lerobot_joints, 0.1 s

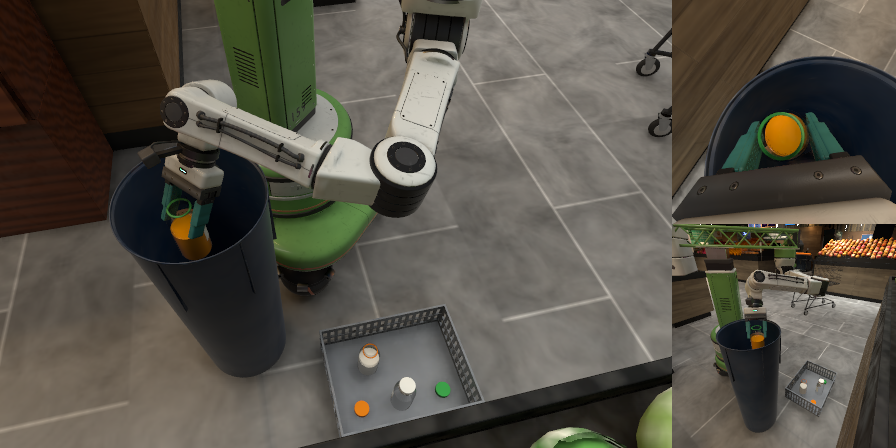R joints 67 87 81 103 -56 -91 106, 103 -521 724, -3 -55 -83, -100 6 0, 60. Torso joints 107. Camera 597 -784 1386, -31 50 -81, 85 53 0
{"j1.pos": 67.4, "j2.pos": 86.8, "j3.pos": 81.1, "j4.pos": 102.7, "j5.pos": -56.3, "j6.pos": -90.5, "j7.pos": 106.4, "grip.pos": 64, "t1.pos": 107.0}

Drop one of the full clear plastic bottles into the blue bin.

{"j1.pos": 68.2, "j2.pos": 84.9, "j3.pos": 82.9, "j4.pos": 101.7, "j5.pos": -54.1, "j6.pos": -89.0, "j7.pos": 106.2, "grip.pos": 54, "t1.pos": 107.1}
